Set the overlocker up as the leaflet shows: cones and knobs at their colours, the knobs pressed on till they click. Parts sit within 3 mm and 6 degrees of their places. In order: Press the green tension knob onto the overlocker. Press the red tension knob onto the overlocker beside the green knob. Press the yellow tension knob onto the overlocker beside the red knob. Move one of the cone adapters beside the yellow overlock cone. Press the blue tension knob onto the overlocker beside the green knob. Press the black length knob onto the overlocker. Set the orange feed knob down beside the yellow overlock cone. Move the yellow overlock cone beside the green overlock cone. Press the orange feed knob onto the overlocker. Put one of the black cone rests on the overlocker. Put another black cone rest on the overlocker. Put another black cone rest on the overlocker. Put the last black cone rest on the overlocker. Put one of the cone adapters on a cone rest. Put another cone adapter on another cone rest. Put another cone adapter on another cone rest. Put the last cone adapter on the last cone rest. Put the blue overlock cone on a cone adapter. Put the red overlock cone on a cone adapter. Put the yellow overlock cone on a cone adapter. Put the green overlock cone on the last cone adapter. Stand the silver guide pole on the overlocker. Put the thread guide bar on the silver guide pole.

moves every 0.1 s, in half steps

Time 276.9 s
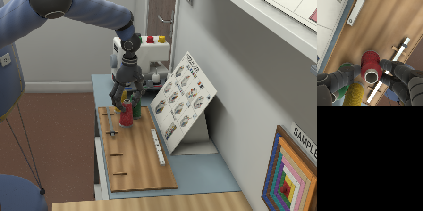C526 R486699651500600500419500441035t500471676i515528678m485529678e430574565

Rt500499501i500500501m500500501
Rt500512496i500492497m500491497
Rt500523491i500484494m500483494
Rt500525490i500481493m500481493
Rt500524491i500481494m500480494
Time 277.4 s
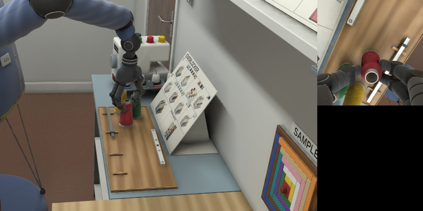C526 R486699651500600500419500441031t500473675i515526677m485527677e430574565

Rt500523491m500481494
Ri500482494
Rt500522492i500483495
Rt500521492m500482495
R498488501i500484495
R498472501t500520493m500483495
R498450504
R499428508t500519493i500485496m500484495e479468509
